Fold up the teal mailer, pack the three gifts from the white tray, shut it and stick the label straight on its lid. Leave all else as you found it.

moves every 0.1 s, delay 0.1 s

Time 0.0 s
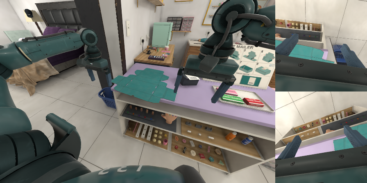C538 R550553313500600500410500543110e603513262 L449569358500600499410500543110e394525309 E526538

hold
R500497500 L500497500
R500490500e500491500 L500490500e500491500
R500482500e500482500 L500482500e500482500
R500477500e500477500 L500477500e500477500
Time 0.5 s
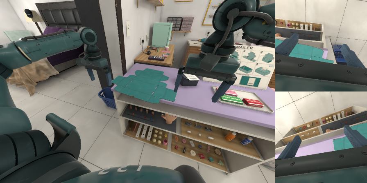C538 R550553313500600500410500543110e603513262 L449568358500600499410500543110e394525309 E526538

R500476500e500477500 L500476500e500477500
R500478500e500478500 L500478500e500478500
R500485500e501482500 L500485500e500481500
R500493500 L500493500
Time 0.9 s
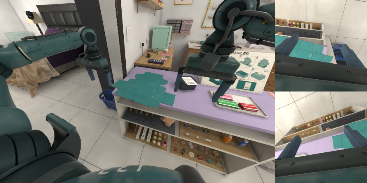C538 R550552313500600500410500543110e603514262 L449568358500600499410500543110e394526309 E526538

hold
hold
hold
hold
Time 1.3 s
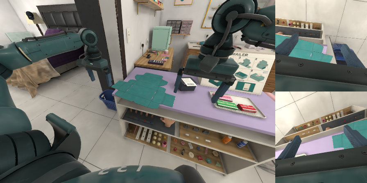C538 R550553313500600500410500543110e603513262 L449569358500600499410500543110e394525309 E526538

hold
B505503502
B515509504
B526516507
B536522510
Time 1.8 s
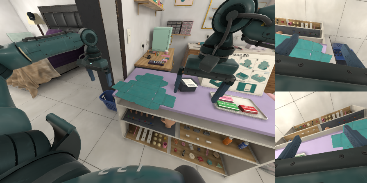C538 R550553313500600500410500543110e603513263 L449569358500600500410500543110e394525310 E526538

B544527513
B549531514
B552533515
B555534515
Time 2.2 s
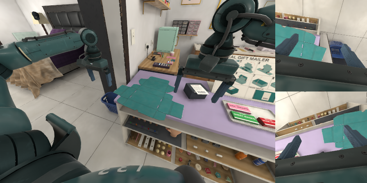C538 R550553313500600500410500543110e602513266 L449569358500600499410500543110e393525312 E526538

B554534515
B551532515
B546529514
L500499499 B539524511
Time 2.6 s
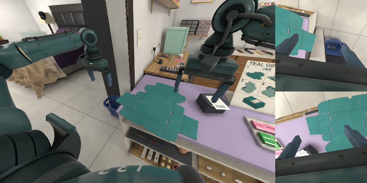C538 R550553313500600500410500543110e603513265 L449569358500600499410500543110e393525311 E526538

B531519509
B521513506
B511507503
hold
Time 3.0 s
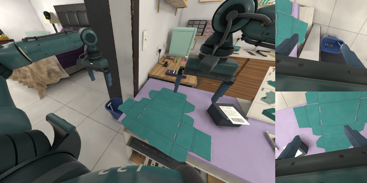C538 R550553313500600500410500543110e603513262 L449569358500600499410500543110e394525309 E526538

hold
hold
hold
hold
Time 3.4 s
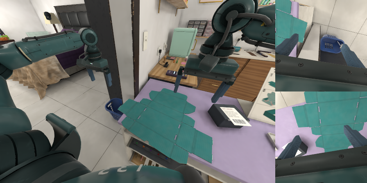C538 R550553313500600500410500543110e603513262 L449569358500600499410500543110e394525309 E526538

E490502
E465507
E432513
E401519
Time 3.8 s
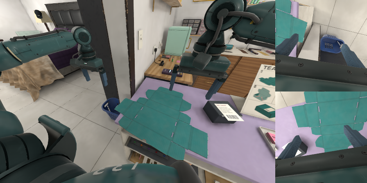C539 R544553317500600500407500536110e600513270 L439569354500600499407500536110e388524301 E522539

E384522
E386522
E406518
E439511
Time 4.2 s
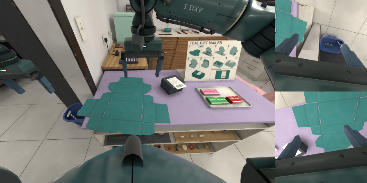C545 R495551328500600500401500485110e567511315 L385567308500600499401500485110e367522237 E492545

hold
hold
hold
hold
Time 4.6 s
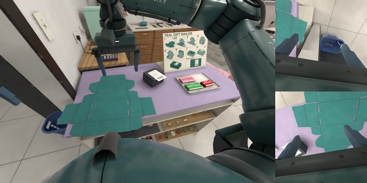C546 R484550327500600500403500475110e557510322 L378566295500600499403500474110e368522222 E486546

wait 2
R508520509503502501460 L511514517503502500460
R516539519506503501460 L522527533506503501460
R521548524506503501460 L527533541507504501460
R520547522507504501460 L526533540507504501460
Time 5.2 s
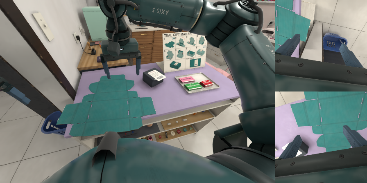C546 R488559331499600504403500477101e562514324 L382572302499600503403500477098e368521227 E486546

R519546521507504502460 L525533539507503501460
R519546522507503502460 L527532540508503501460e509497535
R520546522507504501460 L527532541508504501460e511499536
R520546522507504501460 L526532540508504500462e513503537
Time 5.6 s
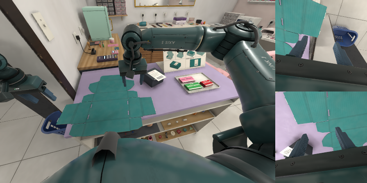C546 R496579340498599514402500482065e572524324 L393586320498599513402500482062e371520242 E486546

R519546522507504502468e518518497 L526533540508504500500
R518543520507503502500 L524530538507503501500
R512526512 L516519524505502501500
R504508504 L506506508
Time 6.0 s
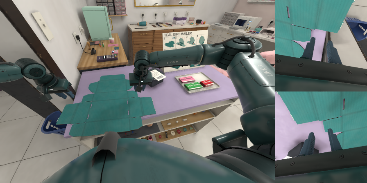C546 R505601350497597525401500488025e579533323 L405601338497597524401500488024e378522260 E486546

hold
hold
R502515506 L498517506
R504529510 L496532510
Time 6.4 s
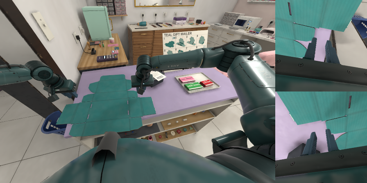C546 R506602351496597526401500488024e579535324 L405602339497597526401500488024e379524261 E486546

R504530510 L496534510
R503522507 L497525507
R502515504 L499516503
R500511501 L499512502e502502503
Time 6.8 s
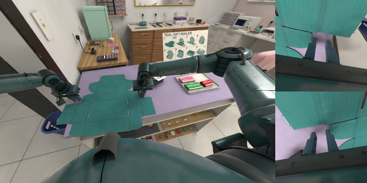C546 R507613355497597525401500488024e579540324 L403614343497597526401500488024e380529266 E486546

L499513502
L499513501499500499500
hold
hold
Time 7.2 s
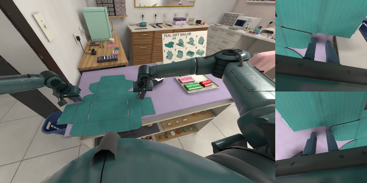C545 R507614355497596526401500488025e578540325 L403614343496596526401499488024e380529267 E486546

R502504495 L502508496e496505495
R505502489499501500500 L505503490e492507490
R508501483499501500500 L508502484
R511501480 L511502481
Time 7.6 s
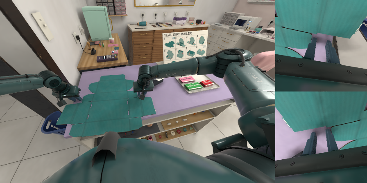C546 R508614353497596526401500488024e580540323 L404614341496596526401499488024e379530264 E486546

R512501482 L512502482
R512501485 L511502484499501499500
R509501488 L509502487
R506499493500501500540 L507499492499500500540
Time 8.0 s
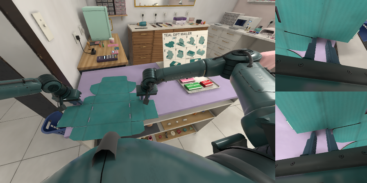C546 R513614346497597526401500488024e585540321 L409614335497596526401500489024e377530261 E486546

R502486502500501500540 L505487499499500500540
R498473511500502500540 L506474505500500499540
R491473517498509501540 L516475502503500499540
R489484519496519502540 L524487493505500500540
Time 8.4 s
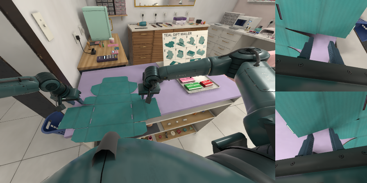C546 R514609346498597526400500490045e587537320 L411609334497597526401500489044e377528260 E486546

R487493520495527502540 L536495485508500501540e502493501
R485497520495530502536 L548497479510500501534e505495507
R485499520495529502500 L553498475510500501500e509499514
R486499520495528502500 L553499475510500501500e512502520
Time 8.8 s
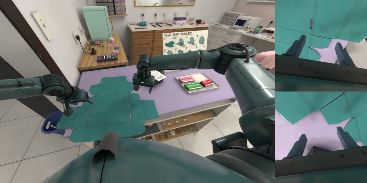C546 R508604356504598518405498532086e575537325 L429605327495592538401500489085e379525263 E486546

R486499520494529502500 L554499475510500500500e519506527
R485499520494530502500 L552499476510500500500e526507533
R484499521495531502500 L546502478510500500500
R484499521495531502500 L538506483508500500500
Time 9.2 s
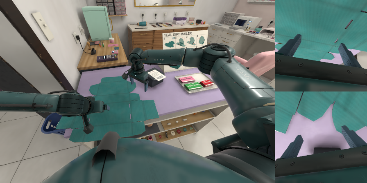C546 R502603365507600506428500570099e562539327 L452604317494585552401500490096e389528276 E486546

R483500521495531502500 L529515488
R483500521495531502500 L519523493501500500500
R484499521495530502500 L509523497e514515511
R484499520495528502500 L503518499e506511505
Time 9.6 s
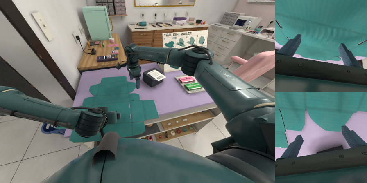C546 R495603373505600497462505593099e550540327 L463610312494582557401500490096e397535283 E486546

R490500513497518501500 L500510500e501507501
hold
hold
hold
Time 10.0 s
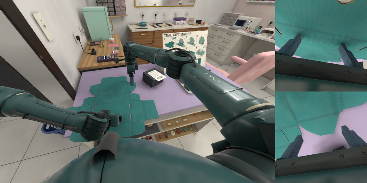C546 R491603378501600491489509599099e538542326 L464613313493581558401499489096e400537285 E486546

hold
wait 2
R500501502
hold
R500501501
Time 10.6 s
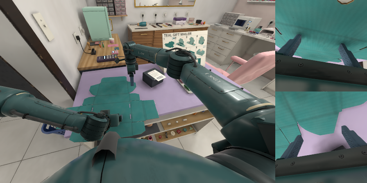C546 R491603379501600492489509599099e538542326 L463613313493581559401499489096e399537285 E486546

hold
hold
R497513502
R494524503
R493526503500499500500
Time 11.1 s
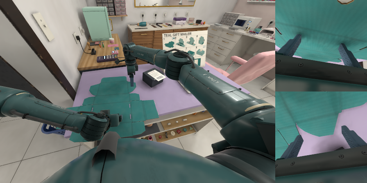C546 R490608379501600491489509599099e534545325 L463613313493581559401499489096e399537285 E486546

R495520503
R498515502
R499511502
hold
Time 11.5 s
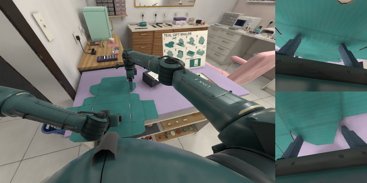C545 R489613380501600492488508599098e530548324 L463613313493581559401499489096e399537286 E486546

hold
hold
R501505497
R501503493
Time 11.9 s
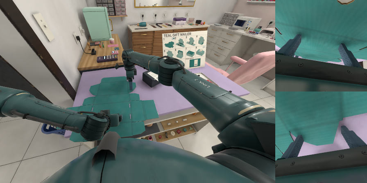C545 R489613380501600493488507599099e532548324 L463613313493581559401499489096e399537286 E486546

R502503491
R501502490
R501499493
R501493495
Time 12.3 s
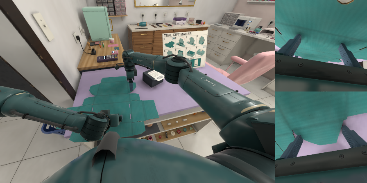C546 R489613377501600493488507599101e537547325 L464612312493581558401499490096e399537285 E486546

R500484494
R499478493
R500473488
R500469483
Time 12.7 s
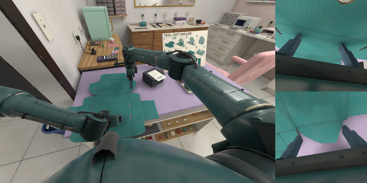C546 R490606376501600493489507599102e540544326 L464613312493581558400499490096e399537285 E486546

R501469478
R500474477497498500507
R498488492496498500500
R496503511
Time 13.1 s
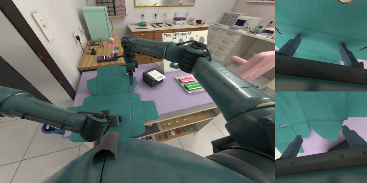C546 R490593370501600493488507599099e548537328 L463613312493581558400499490096e399537285 E486546

R496520526
R496535526
R498543517
R499542508
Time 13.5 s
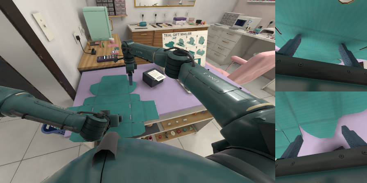C546 R489605379501600491488509599100e533544325 L464613312493581558400499490096e399537285 E486546

R500527503
R499510502
hold
hold
